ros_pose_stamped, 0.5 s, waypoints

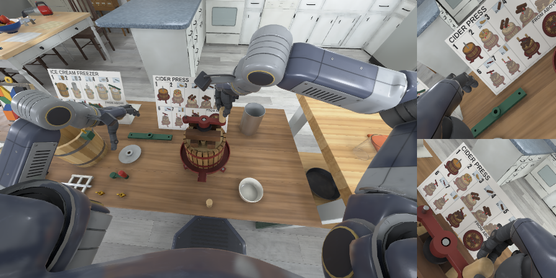R 450 -11 354, 0 -1 -100, 93 36 0, 18, tips 15 30 124, 23 62 125, 6 64 125, -10 40 64, -21 39 57. L 402 336 264, 0 0 -100, -100 9 0, 96, tips 15 34 109, 21 -126 109, 4 -128 111, -13 -128 107, -30 -122 87. Base. Head 5 54. Camera 105 8 670, 58 5 -81, 9 -100 0
right_pose: {position: {x: 0.4502, y: -0.0109, z: 0.3541}, orientation: {x: 0.564, y: 0.826, z: -0.003, w: 0.002}}
right_gripper: {position: 0.0180}
right_thumb: {thumb_x: 0.0147, thumb_y: 0.0300, thumb_z: 0.1237}
right_index: {index_x: 0.0235, index_y: 0.0624, index_z: 0.1249}
right_middle: {middle_x: 0.0060, middle_y: 0.0637, middle_z: 0.1248}
right_ring: {ring_x: -0.0098, ring_y: 0.0404, ring_z: 0.0639}
right_little: {little_x: -0.0214, little_y: 0.0394, little_z: 0.0575}
left_pose: {position: {x: 0.4020, y: 0.3359, z: 0.2636}, orientation: {x: 0.675, y: -0.738, z: 0.000, w: 0.001}}
left_gripper: {position: 0.0960}
left_thumb: {thumb_x: 0.0147, thumb_y: 0.0336, thumb_z: 0.1088}
left_index: {index_x: 0.0207, index_y: -0.1265, index_z: 0.1092}
left_middle: {middle_x: 0.0036, middle_y: -0.1277, middle_z: 0.1106}
left_ring: {ring_x: -0.0126, ring_y: -0.1277, ring_z: 0.1071}
left_little: {little_x: -0.0297, little_y: -0.1221, little_z: 0.0870}
base: {forward: 0.0000, left: 0.0000, turn_left: 0.000}
head: {pan: 0.088, tilt: 0.950}

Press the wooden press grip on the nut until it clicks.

right_pose: {position: {x: 0.4502, y: -0.0109, z: 0.3561}, orientation: {x: 0.563, y: 0.826, z: -0.004, w: 0.006}}
right_gripper: {position: 0.0030}
right_thumb: {thumb_x: 0.0179, thumb_y: 0.0569, thumb_z: 0.1129}
right_index: {index_x: 0.0217, index_y: 0.0503, index_z: 0.1199}
right_middle: {middle_x: 0.0057, middle_y: 0.0508, middle_z: 0.1190}
right_ring: {ring_x: -0.0097, ring_y: 0.0402, ring_z: 0.0583}
right_little: {little_x: -0.0209, little_y: 0.0397, little_z: 0.0541}
left_pose: {position: {x: 0.4023, y: 0.3355, z: 0.2637}, orientation: {x: 0.678, y: -0.735, z: 0.000, w: 0.000}}
left_thumb: {thumb_x: 0.0143, thumb_y: 0.0350, thumb_z: 0.1071}
left_ring: {ring_x: -0.0125, ring_y: -0.1278, ring_z: 0.1073}
left_little: {little_x: -0.0298, little_y: -0.1228, little_z: 0.0866}
base: {forward: 0.0001, left: 0.0003, turn_left: 0.000}
head: {pan: 0.086, tilt: 0.950}
